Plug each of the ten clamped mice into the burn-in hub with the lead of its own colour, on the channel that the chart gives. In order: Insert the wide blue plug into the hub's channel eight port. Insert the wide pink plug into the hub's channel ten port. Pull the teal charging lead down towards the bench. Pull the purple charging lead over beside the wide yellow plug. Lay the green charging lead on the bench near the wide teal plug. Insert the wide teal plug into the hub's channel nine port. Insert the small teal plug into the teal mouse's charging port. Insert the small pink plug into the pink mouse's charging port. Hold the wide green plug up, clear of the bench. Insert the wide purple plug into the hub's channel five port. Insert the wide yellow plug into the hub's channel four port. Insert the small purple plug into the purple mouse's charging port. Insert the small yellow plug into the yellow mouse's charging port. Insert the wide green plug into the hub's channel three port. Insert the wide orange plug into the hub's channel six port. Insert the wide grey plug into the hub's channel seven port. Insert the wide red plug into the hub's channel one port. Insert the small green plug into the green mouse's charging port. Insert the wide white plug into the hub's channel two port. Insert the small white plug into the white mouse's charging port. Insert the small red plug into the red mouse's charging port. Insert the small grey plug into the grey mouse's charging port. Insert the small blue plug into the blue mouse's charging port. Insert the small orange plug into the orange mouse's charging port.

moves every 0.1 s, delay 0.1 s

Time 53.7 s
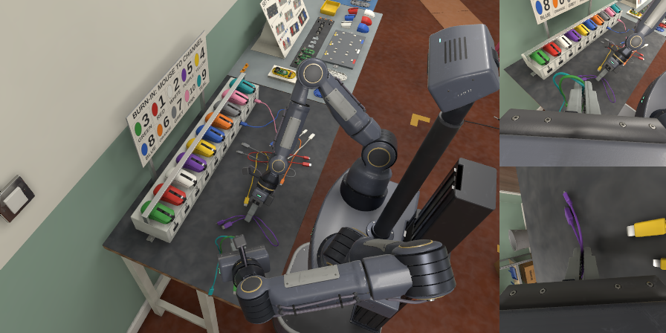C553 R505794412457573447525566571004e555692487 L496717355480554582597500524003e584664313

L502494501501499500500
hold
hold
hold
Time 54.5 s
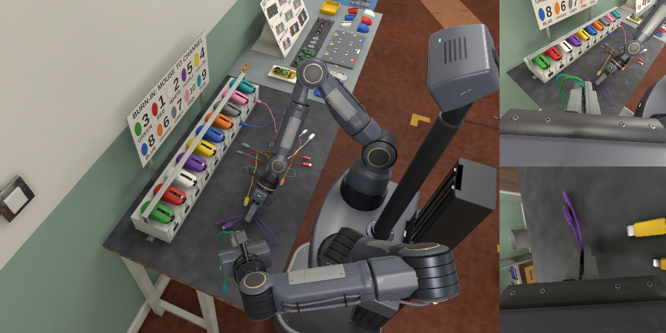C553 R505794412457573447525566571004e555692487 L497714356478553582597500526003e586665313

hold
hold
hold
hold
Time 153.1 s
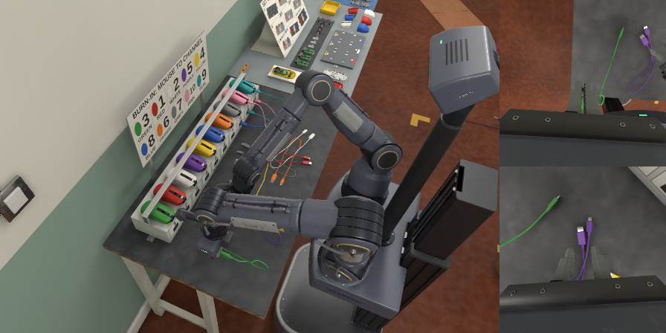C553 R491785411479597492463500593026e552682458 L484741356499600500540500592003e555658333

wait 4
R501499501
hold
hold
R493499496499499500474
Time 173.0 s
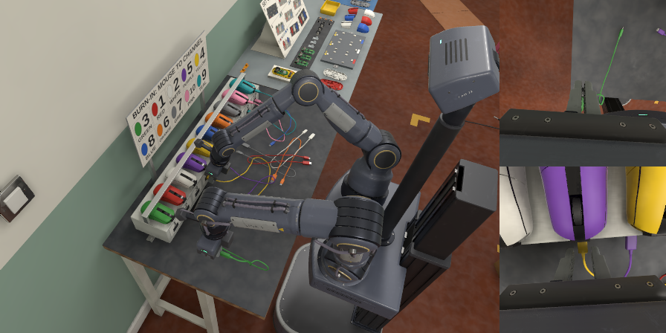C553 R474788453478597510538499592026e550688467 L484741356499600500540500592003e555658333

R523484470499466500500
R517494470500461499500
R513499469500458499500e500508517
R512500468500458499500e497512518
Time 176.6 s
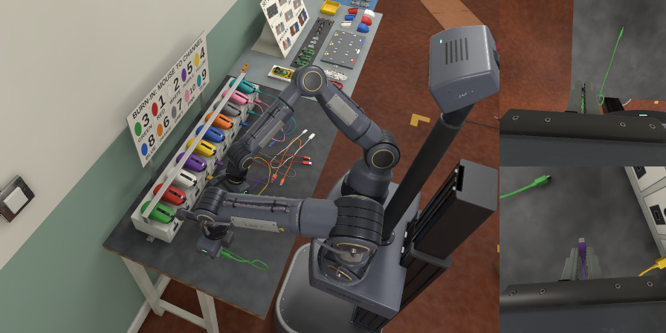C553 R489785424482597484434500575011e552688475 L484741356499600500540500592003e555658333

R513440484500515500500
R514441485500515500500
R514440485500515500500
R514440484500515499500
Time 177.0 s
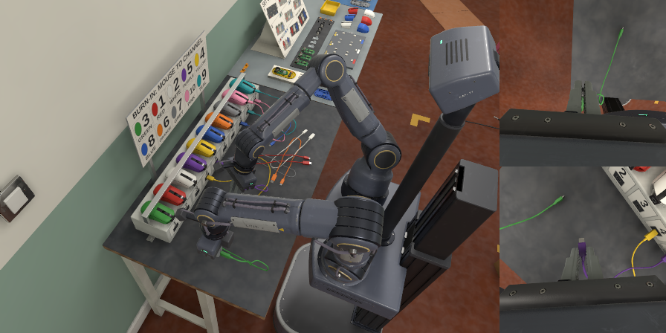C553 R494761418479597489451500587011e563675470 L484741356499600500540500592003e555658333

R513440484500516499500
R513445488500518500500
R508466504500525500500
R502491521500531500500
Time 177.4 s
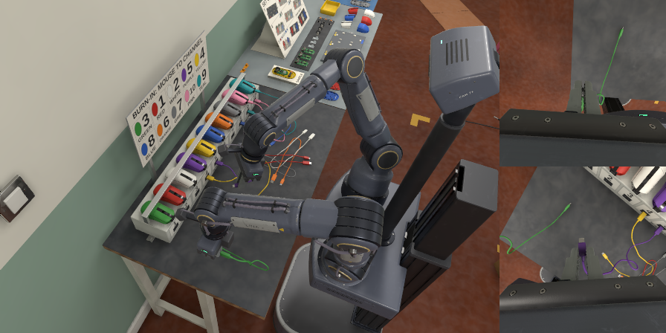C553 R499737411477597494473500596011e573666464 L484741356499600500540500592003e555658333

R495519534499531500500
R492536539500526500500e495504507
R488544542500522500500e488509509
R485545541500518500500
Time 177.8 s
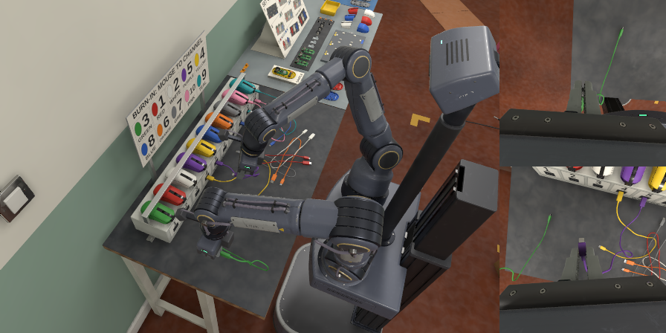C553 R498741423477597503513500599011e575665464 L484741356499600500540500592003e555658333

R483545540500514501500
R481544537500509501500
R480542536500507500500
R478540535500506500500
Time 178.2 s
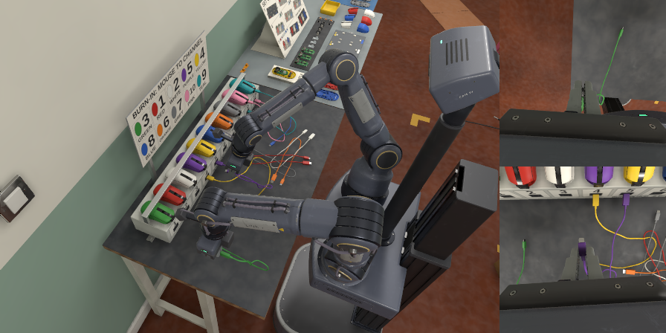C553 R490760439478597508534500594011e567671467 L484741356499600500540500592003e555658333

R476532529500504501500
R476523521
R479514514
R483508509
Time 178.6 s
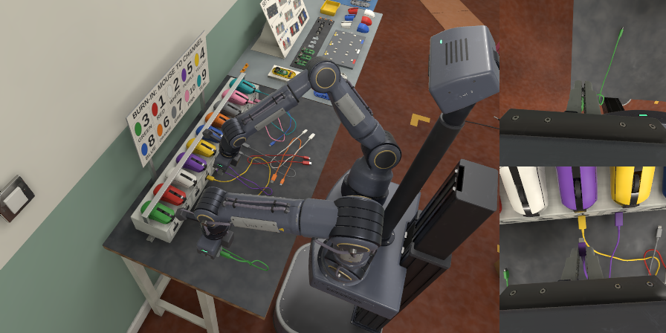C553 R480774451478597509539500592011e558680469 L484741356499600500540501592003e555658333

R490504505
hold
hold
hold
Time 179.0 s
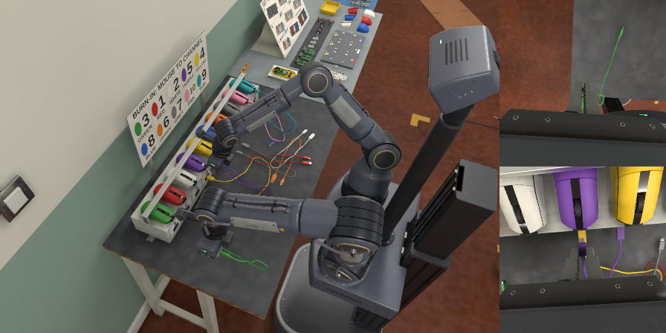C553 R475777453478597509539500592011e554683469 L484741356499600500540500592003e555658333

hold
R498499502501501500500
R495499503
R494499503
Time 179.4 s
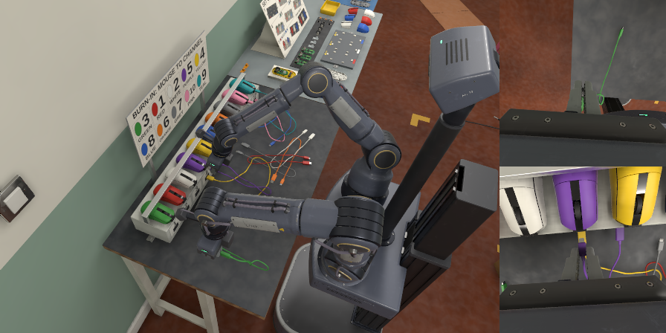C553 R474776453478597510540500592011e554683469 L484741356499600500540500592003e555658333

R495499502
R497499502
R496499502
R495499503
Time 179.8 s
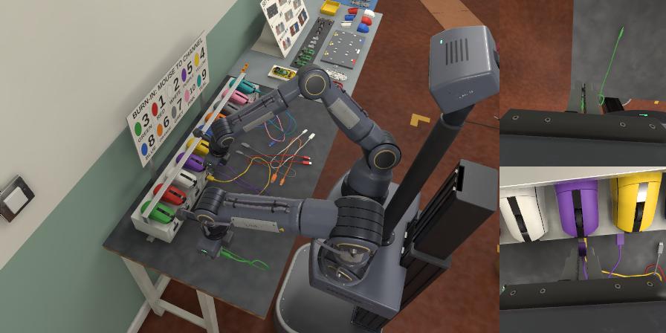C553 R472776454478597510540499592011e553685469 L484741356499600500540500592003e555658333

R495499504
R494500504
R493500505
R492500505
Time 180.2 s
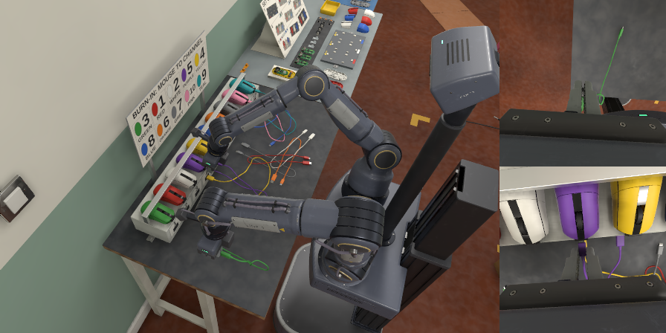C553 R471776454480597510540499592011e552686469 L484741356499600500540500592003e555658333

R493500505
hold
hold
R499500502
R502500500
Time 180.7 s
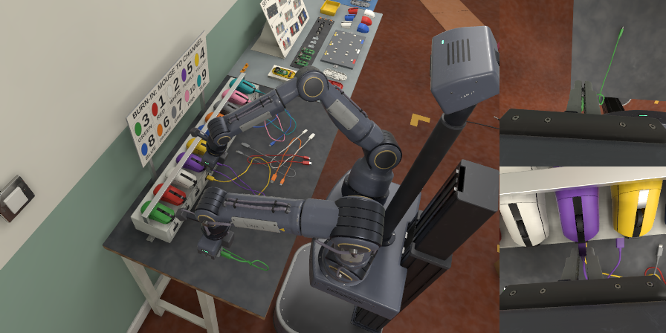C553 R471776455480597509540499592011e551687469 L484741356499600500540500592003e555658333

R503500500
hold
hold
R503499500500500499511
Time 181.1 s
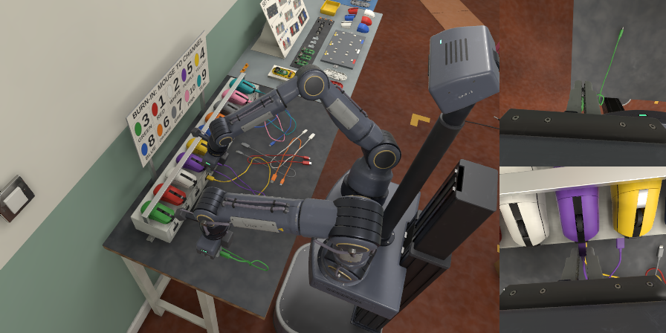C553 R471777455478597510540500592011e552686469 L484741356499600500540500592003e555658333

hold
hold
hold
R502497500
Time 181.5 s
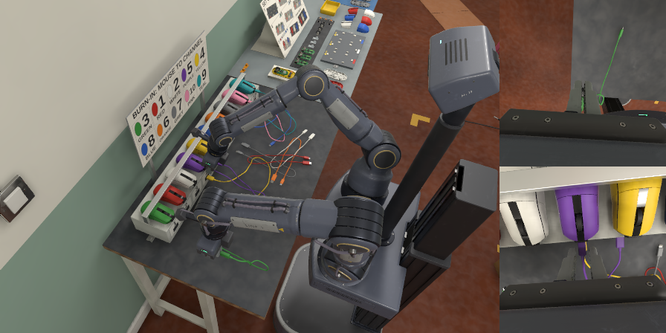C553 R471777454479597510540499592022e552686469 L484741356499600500540500592003e555658333

R507490497500499500500
R516481493500497500500
R530474488500488500500e526478511
R540474485499477500500
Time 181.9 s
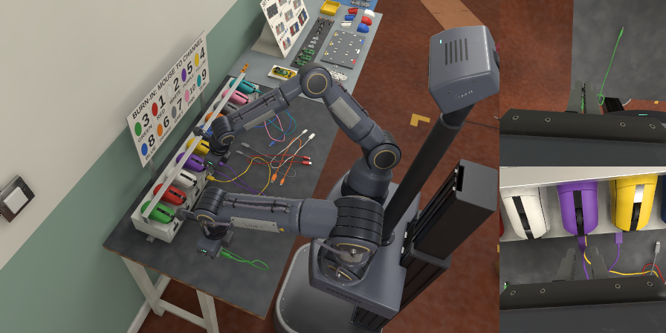C553 R474773453478597510538499592022e555683469 L484741356499600500540500592003e555658333

R543482485499466500500
R540493486500460499500
R539499487500457499500
R539500487499458499500
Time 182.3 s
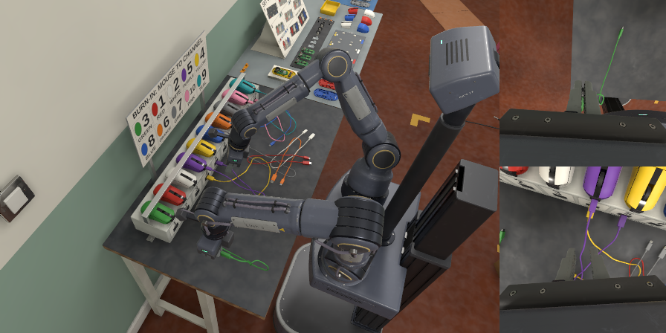C553 R490766447476597500497499600022e568674477 L484741356499600500540500592003e555658333

R539501487499458499500
R537505487500461499500
R532517488500469499500
R526528490500479499500
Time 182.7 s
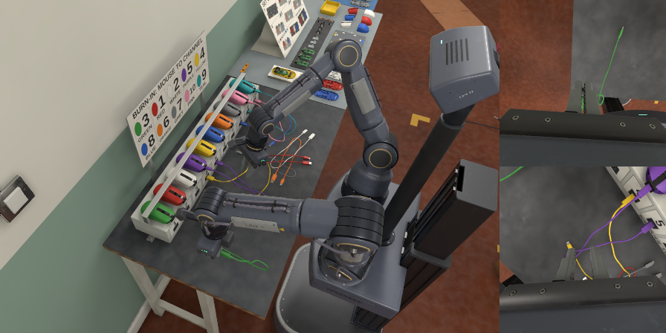C553 R505767442481597487442500581022e576674486 L484741356499600500540500592003e555658333

R518533494500489499500
R512531496500496500500e487511504
R509527497
R507522498
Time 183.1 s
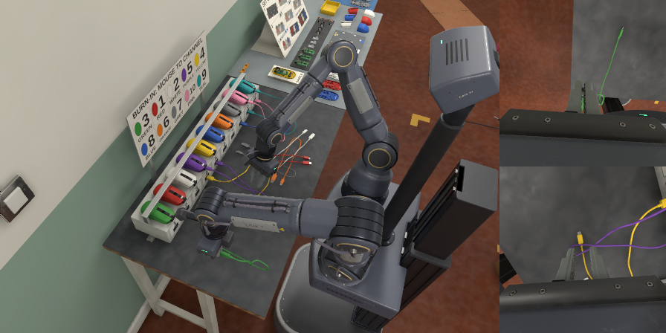C553 R513779439485598484427500568022e573677488 L484741356499600500540500592003e555658333

R504513499
hold
hold
hold
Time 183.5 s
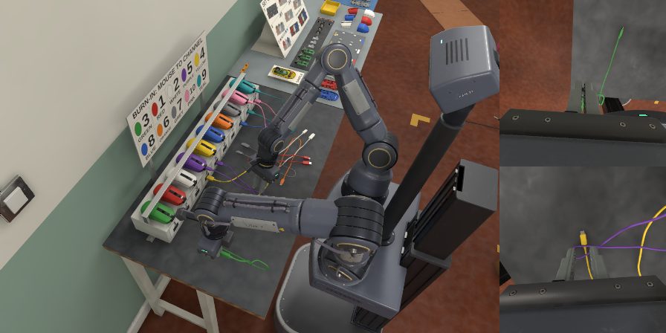C553 R515785439485597483427500568022e570679488 L484741356499600500540500592003e555658333

R497508497500496500494
R493516494500493501500
R492523493500493501500
R494523494
R496522495
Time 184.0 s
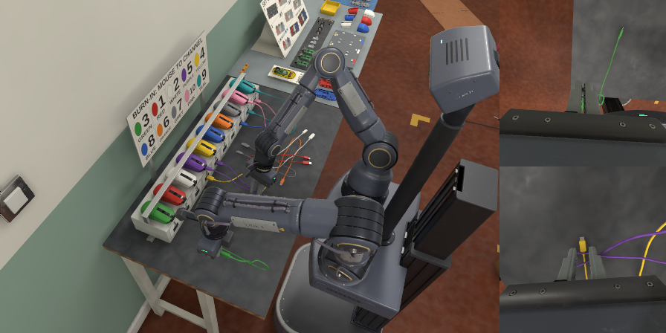C553 R512791437486597482422500563016e565683488 L484741356499600500540501592003e555658333

R498519497500500500500
R503512503
R508504508
R507499507
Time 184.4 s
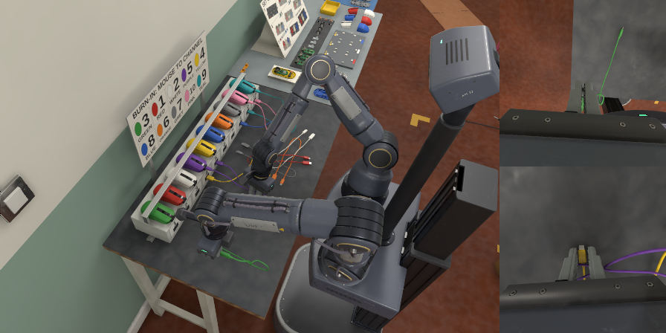C553 R511799436486597482422500562016e560687486 L484741356499600500540500592003e555658333

hold
hold
R501500500500500500484
hold
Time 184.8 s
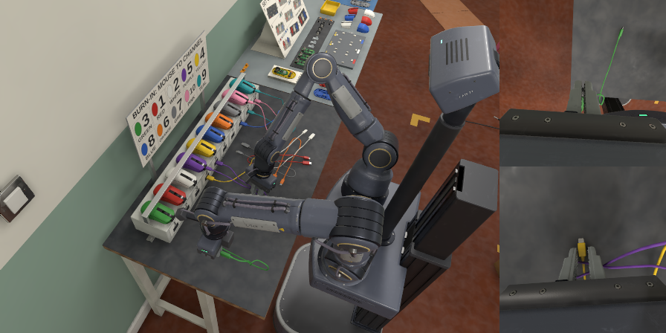C553 R513799438486597482422500562016e561687487 L484741356499600500540500592003e555658333

hold
hold
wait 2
R510498494
R519496487
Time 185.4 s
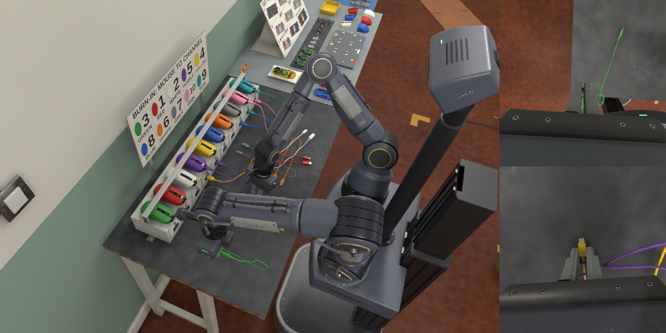C553 R513799438486597482422500562011e561687487 L484741356499600500540500592003e555658333

R529496486500502500500
R535495490499505500500
R536486497499511500500
R530474505500518500500
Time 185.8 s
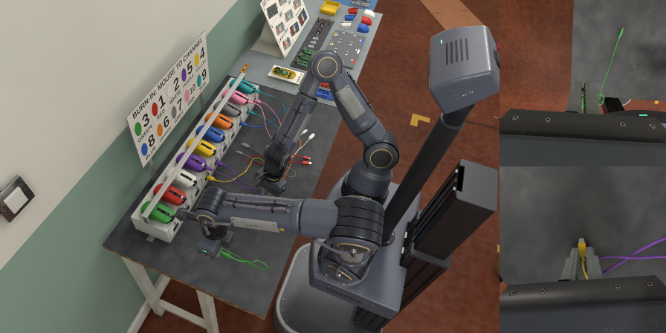C553 R523798433485597482424500565011e564680482 L484741356499600500540500592003e555658333

R518460515500526500500
R504452524499533500500
R485454531499537500500e542481504
R470462535500539500500e522491500
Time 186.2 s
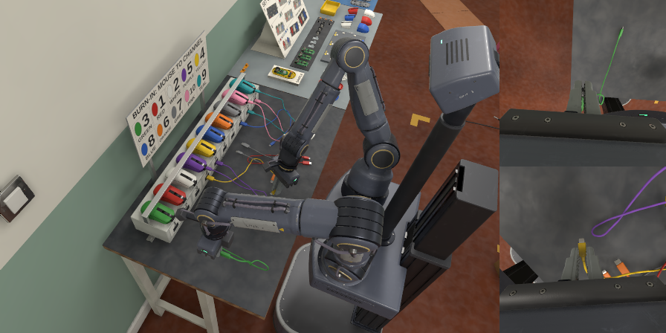C553 R531783439479597488450500587011e581667480 L484741356499600500540500592003e555658333

R461466538500540500500
R459471537500538501500
R456480536500535501500
R452491534501531501500
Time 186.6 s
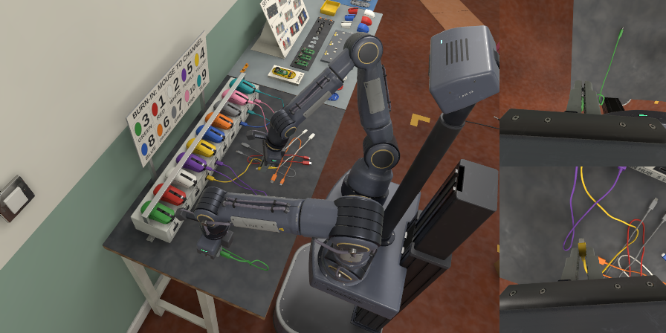C553 R516769453476597500502501600011e587665479 L484741356499600500540501592003e555658333

R449506530501522501500
R451517525501514501500
R458520521501508501500
R465517517500504501500
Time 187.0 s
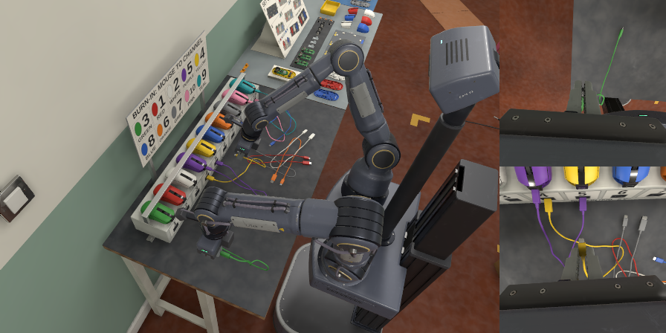C553 R496770465477597508536500593011e573671478 L484741356499600500540501592003e555658333

R474513512
R482509508
R490504504
R497501502
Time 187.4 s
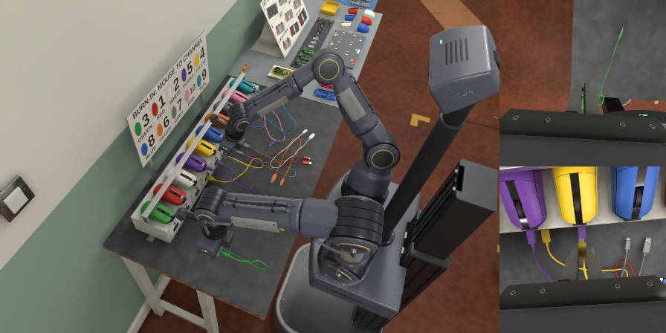C553 R484776470477597509539501592011e563679478 L484741356499600500540501592003e555658333

hold
hold
hold
R498500501
